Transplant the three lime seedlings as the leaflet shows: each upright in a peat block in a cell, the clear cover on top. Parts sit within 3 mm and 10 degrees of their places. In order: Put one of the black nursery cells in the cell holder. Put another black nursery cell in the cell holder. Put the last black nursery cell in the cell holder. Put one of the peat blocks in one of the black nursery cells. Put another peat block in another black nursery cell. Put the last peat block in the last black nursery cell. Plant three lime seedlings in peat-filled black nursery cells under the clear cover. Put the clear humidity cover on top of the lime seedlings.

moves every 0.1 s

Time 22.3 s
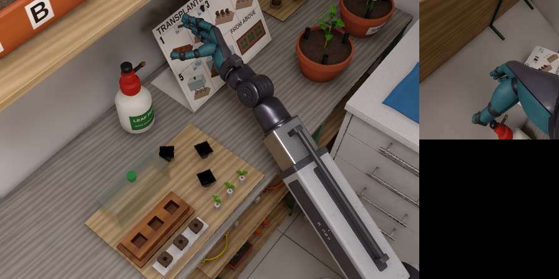C556 R477707469402499520520488597093t515490622i521603619m504605623r487605619l472601598e534724413

R499500501
Rm500499500
Ri498500500m500485501r500493502l500498501
Ri496500500m500461494r500464501l501481507
Ri495500500m501442477r501441485l504457503
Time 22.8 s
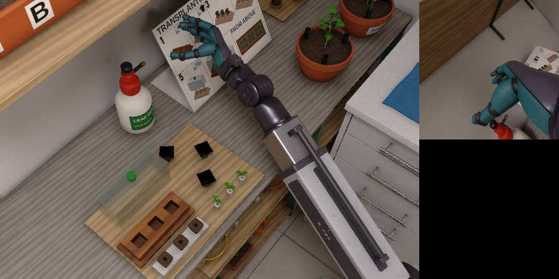C556 R477707469402498520520488597092t515490622i519603619m504590624r487595622l472597601e533723413

Rm502447465r503438464l509439482
Rm502468470r505459461l509450468
Ri499500500m501488483r503483471
Rm501497493r501497489l503492483
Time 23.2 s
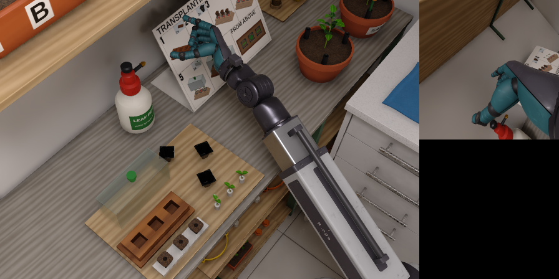C556 R477707469402498520520488597065t515490622i516603619m506537590r491533584l480535578e533723413

Rr500499495l502498494
Rr500499497 B499502500
Rl501500498 B495508500
B489516500
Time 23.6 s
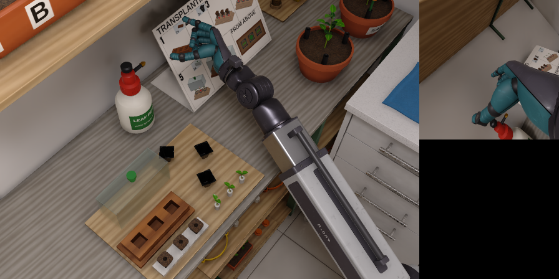C556 R477708467402499520520488597065t515490622i516603619m506537587r491531579l482533571e533723411

B484523500
Rr500500499 B480530500
R500500499 B476537500
B472542500
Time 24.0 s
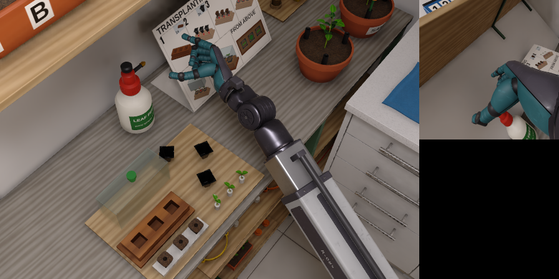C556 R477708450402498520520488597065t515490622i516603619m506537587r491531579l482533570e533724396

B469545500
B468548500
B467550500
B467550500
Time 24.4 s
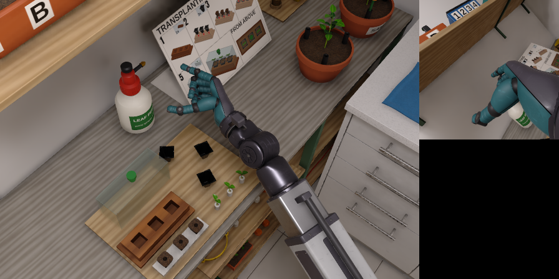C556 R477708428402498520520488597065t515490622i516603619m506537587r491531579l482533570e533724372

B468548500
B470545500
B473541500
B476536499
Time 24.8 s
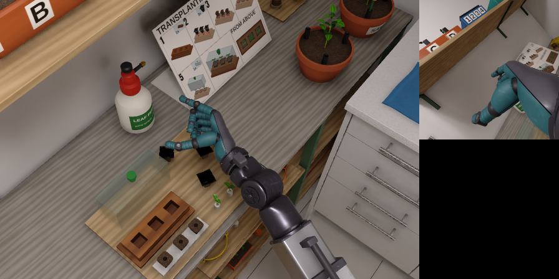C556 R477707403402498520520488597065t515490622i516603619m506537587r491531579l482533570e533724349

B480530499
B485523500
B491514500
B496506500
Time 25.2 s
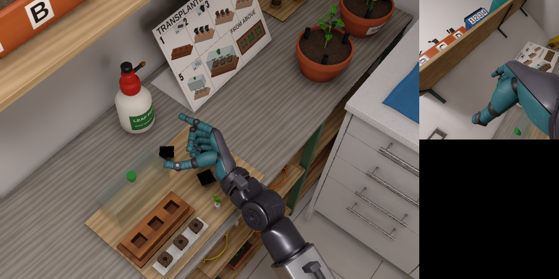C556 R477707393402498520520488597065t515490622i516603619m506537587r491531579l482533570e533724338

hold
hold
hold
R495510504497500497500t500502500i500499500
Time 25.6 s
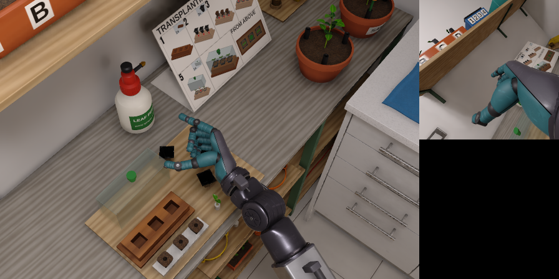C556 R477708393402499520520488597065t515490622i516603619m506537587r491531579l482533570e533724337

R489521509494500493500t500505500i500496501
R485531514491500490500t500508500i500493502
R485538516489501488500t500510500i499491503
R487541517487502487500t500511500
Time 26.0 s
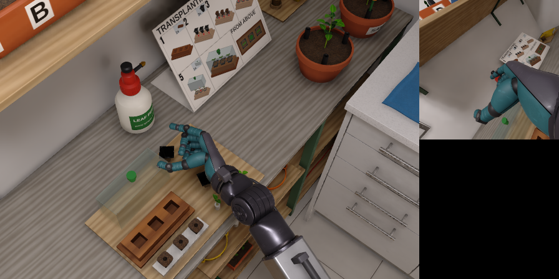C556 R471722399403516520520499598052t515499622i515595621m506537587r491531579l482533570e529725341

R490541518487504486500t500511500i500494501
R494539518488506486500t500511500i500494501
R498537518488507486500t500510500i500492501
R501534518489508487500i500492501
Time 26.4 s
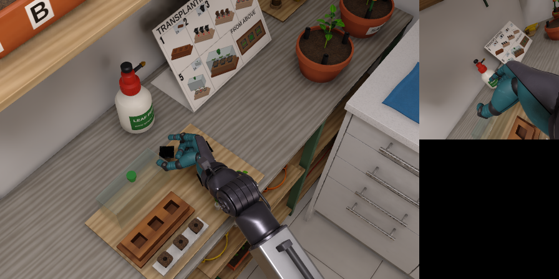C556 R470739406410537523529512595035t515512622i515587622m506537587r491531579l482533570e522727347

R503533517489509487500t500500501i500491501
R505531517490511488500t501504500i501483500m500499498r500499498l501499499
R507528517491512488500t500494500i500498500m499500500r500500499l500500501
R510526516492513488500t500498499l500500501
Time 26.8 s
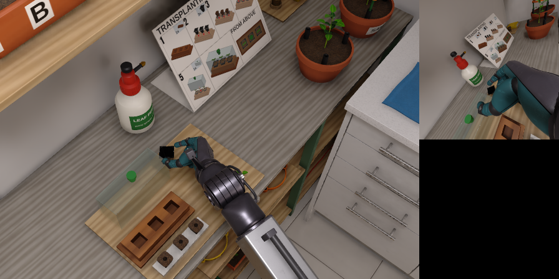C556 R473753414422555529546518587029t515512622i516576623m506536586r491531578l482532570e516729353

R512525516493513488500t499500499m500500501
R514524516494514489500
R515524515495515489500t500503500
R516523514497516489500
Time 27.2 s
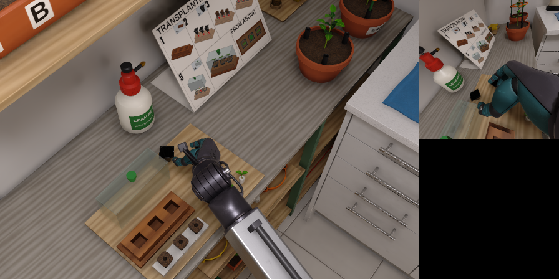C556 R480764420439569539565516574030t515514622i515581623m506536587r491531578l482532571e509731358

R517522513498516490500
R517522512499516490500
R517521512499516491500
R516518510500515492500
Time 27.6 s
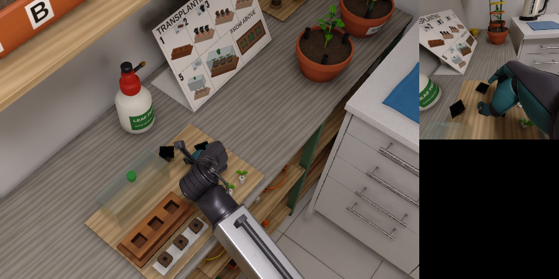C556 R487772425456576548580509559030t515514622i515581623m506536587r491531578l482532571e503737363

R515515509502513492500
R510511506502510494500
R506507504501506496500
R503503502500503498500
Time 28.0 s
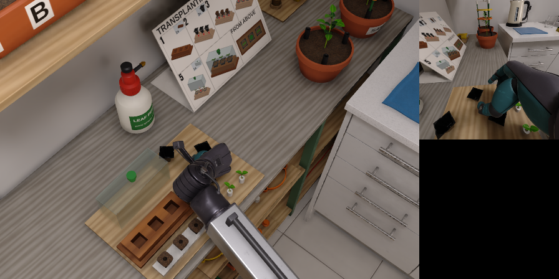C556 R493777428471578555589500546030t515514622i515581623m506536587r491531578l482532571e499742365

hold
hold
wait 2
R499507507
R498515515
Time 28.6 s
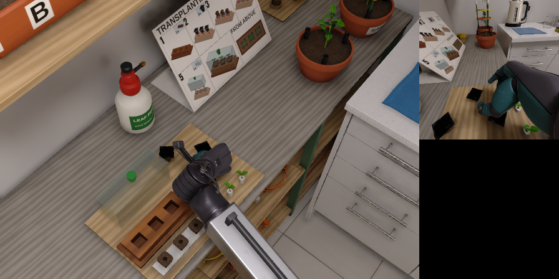C556 R493778429472578555589500546030t515514622i515581623m506536587r491531578l482532571e499744366

R497523523
R497527526
R497527524
R498525519500499500500
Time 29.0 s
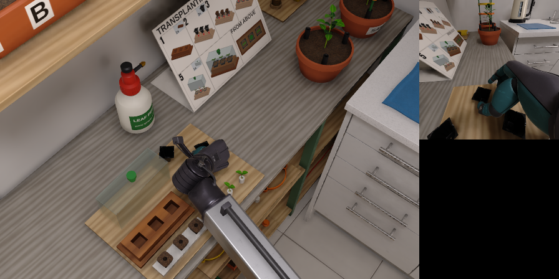C556 R492789439472578555589500546030t515514622i515581623m506536587r491531578l482532571e497752376

R499519511
R500513504
R500506501
R500503500
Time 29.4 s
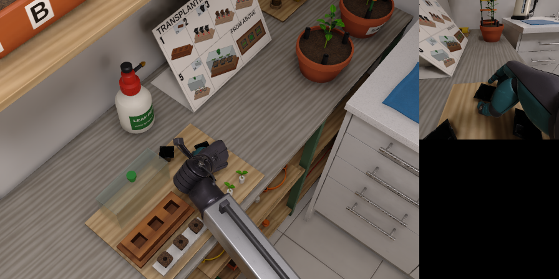C556 R492794442471578555588500547030t515514622i515581623m506536587r491531578l482532571e497758378

hold
hold
Ri500496500
Rt500504500i500493500
Rt500507500
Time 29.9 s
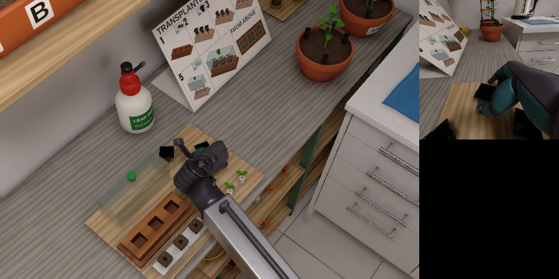C556 R492795442471578555588500547028t515514622i515578623m506536587r491531578l482532571e497758378

Rt500510500i500494500
Rt500507500
hold
Rt500496500l501500500
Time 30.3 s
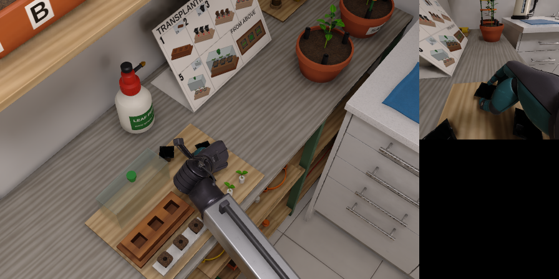C556 R492795442471578555588500547017t515522622i515573623m506536587r491531578l482532571e497758378

Rt500499499i500495500m500499496r500499496l501499497
R499498500t500498499i500497500m500498496
R499488500t500503499i500495500m500498496r500499496l501499496
R499477498t500505499i500495499m500499496r500499496l501500497
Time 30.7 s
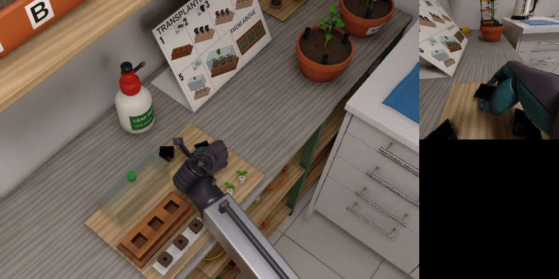C556 R492793442471578555588500547018t515520622i515571623m506534583r492531575l482531567e497756378

R496469490500497500500r500499496l501500497
R490467479500494500500t500506500m500500497r500499496
R485476466500492500500i500496500
R481488457500490500500m500499498
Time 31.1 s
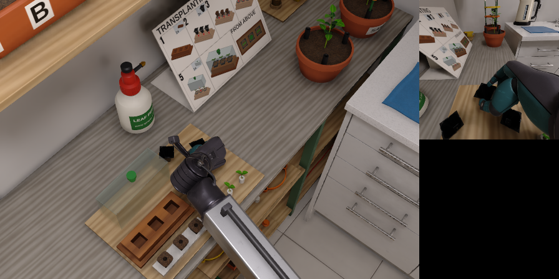C556 R489781435468578553586500552016t515521622i515570623m506534580r492530572l482531564e497746370

R479496454500489500500r500500498l501500500
R478499454500488500500
R478500454500488500500
R479501454500488501500t501503499i501497499m500500501r500500499
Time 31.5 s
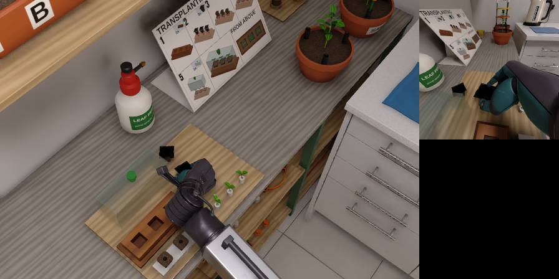C556 R478779413459578547575499566016t515521622i515570623m507533578r492530571l483531563e497745351

R480503457500489501500m500501502r500500501l501501502
R483504463499491500500t500502500i500498500m500501503
R488506475499493500500t500504499i500496500r499500502l500501503
R493507487t500506499i500494500m500500499r500500499l500500501
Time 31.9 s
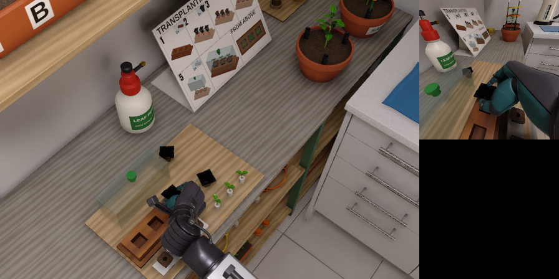C556 R471781397453578541565500576017t515520622i515570623m507534581r492530573l483531565e497747337

R497506496m500499497r500500497l501500499
R499502499500499500500t500507499i501493499
Rt500506499i501495499m500500499
R500500501t500505499i501496499m500500501r499500500l500500501
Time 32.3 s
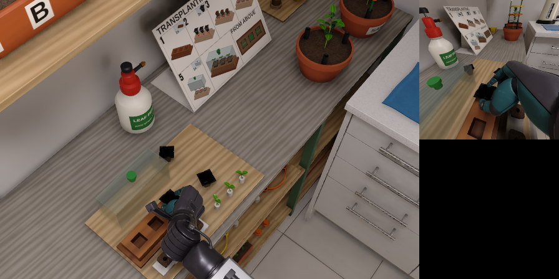C556 R470782396452578540564500577016t515520622i515569623m507534578r492530571l483531563e497748336

Ri500497500m500501502r499500501l500500502
Rt500508499i500494500
Ri501492499m500500499r500500498l501500500
Ri501492499m500499498r500500497l501500499
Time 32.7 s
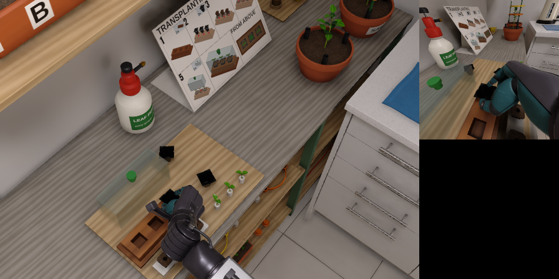C556 R470782396452578540564500577016t514521622i515570623m507534580r491530572l482531565e497748336

R500501500t501505499i501494499
R500507501t501505499i500496500m500500501r500500499l501500501
R500514501500499500500i500497500r500500501l501500502
R499518501t501507499i501495500m500501502
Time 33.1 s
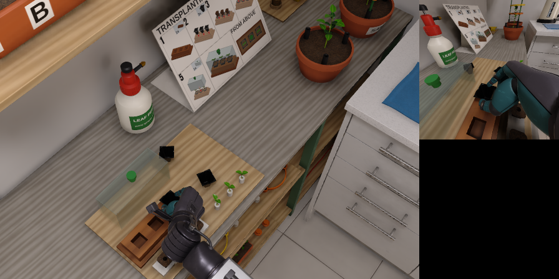C556 R470785396452578540564500577016t515520622i515570623m507534579r492530571l482531564e497750336

R500518500t501506499i501495499
R500515500t500505499
R500510501t500504499i500497499m500500501r500500501l500501502
R500506501m500500502
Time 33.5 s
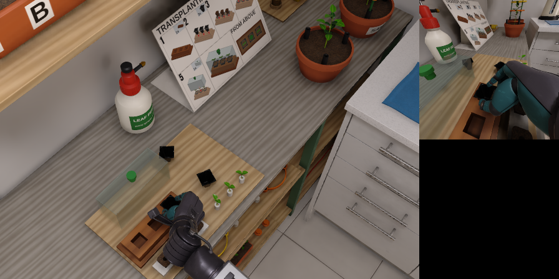C556 R470791396452578540563500577017t515520622i515570623m507534580r492530573l482531565e497756336

Rl500501503
Rt500504500m500501502r500501501
Rm500501502
Rt500503500i500498500
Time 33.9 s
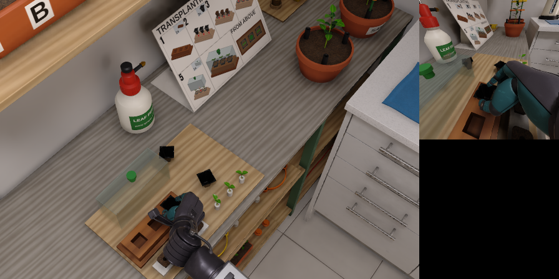C556 R470792396452578540563500577018t515520622i515569623m507535583r492531575l482532567e497756336

Rt500501500i500499500m500499500r500499499l500500499
Rt500500499i500501500m500499499r500499499l500500499
Rt500499499
Ri500502500m500500499
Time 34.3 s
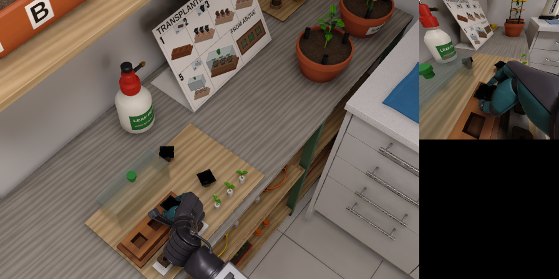C556 R470792396452578540563500577019t515519622i515570623m507534583r492530574l482532566e497756336

Rt500499500
Rt500497500i500503500
Rt500496500i500506500m500501501r500500501l500500501
Rt500497500i500506500m500501503r500501502l500501502
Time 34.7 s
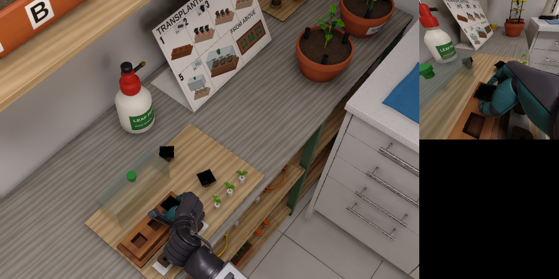C556 R470792396452578540563500577024t515516622i515575623m507535583r492530575l482532567e497756336

Rt500499500r499501503l500501503
Rt500501500m499501503l500501503
Rt500502500
Rt500503500
